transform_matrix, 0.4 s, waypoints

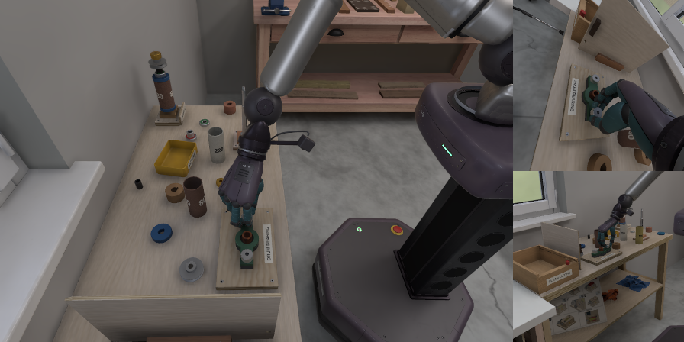R 522 113 55, -1 -1 -100, 36 93 -1, 14, tips 16 31 124, 24 58 124, 5 62 125, -10 41 58, -21 40 53. Base. Camera 506 493 572, 0 -71 -70, -100 -1 2
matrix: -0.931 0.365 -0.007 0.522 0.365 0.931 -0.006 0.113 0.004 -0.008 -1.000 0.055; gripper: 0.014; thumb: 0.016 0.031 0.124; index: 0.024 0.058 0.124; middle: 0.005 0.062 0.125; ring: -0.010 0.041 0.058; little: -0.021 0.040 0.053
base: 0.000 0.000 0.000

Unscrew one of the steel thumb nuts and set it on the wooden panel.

matrix: -0.994 0.110 -0.004 0.525 0.110 0.994 0.002 0.111 0.005 0.002 -1.000 0.059; gripper: 0.000; thumb: 0.016 0.054 0.115; index: 0.022 0.051 0.121; middle: 0.005 0.051 0.121; ring: -0.010 0.042 0.056; little: -0.021 0.041 0.051
